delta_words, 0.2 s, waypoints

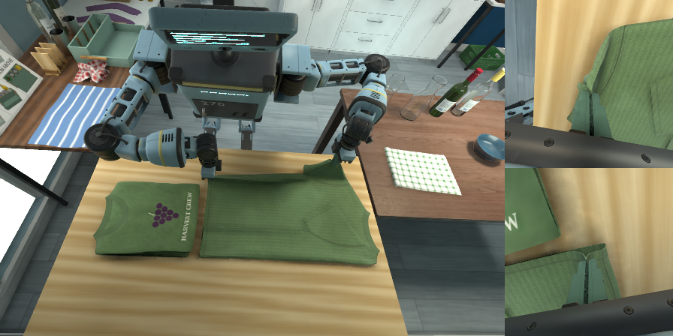R -97 838 460, 1 100 0, 2 0 100, 2. L 414 775 523, -1 100 -1, -3 -1 -100, 2. Base. Camera 890, 7 85 52, 100 -9 0

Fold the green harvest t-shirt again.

R up 5 near 6 close 1 L up 19 near 18 tipaway 0 close 2
